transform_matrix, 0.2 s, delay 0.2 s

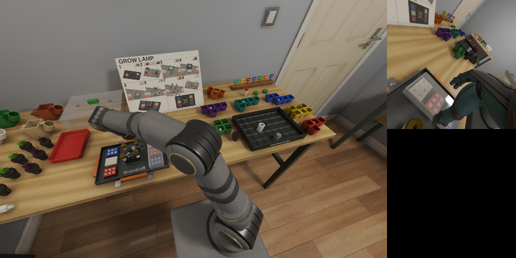R 397 207 66, 0 0 -100, 1 -100 0, 68, tips 12 -1 105, 18 80 106, 4 79 105. Base. Camera 16 139 549, 65 -18 -74, -26 -96 0
matrix: 1.000 0.011 0.003 0.397 0.011 -1.000 0.001 0.207 0.003 -0.001 -1.000 0.066; gripper: 0.068; thumb: 0.012 -0.001 0.105; index: 0.018 0.080 0.106; middle: 0.004 0.079 0.105
base: 0.000 0.000 0.000

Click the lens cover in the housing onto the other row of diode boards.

matrix: 1.000 0.010 0.003 0.398 0.010 -1.000 -0.001 0.208 0.003 0.001 -1.000 0.061; thumb: 0.013 -0.001 0.105; middle: 0.004 0.080 0.105
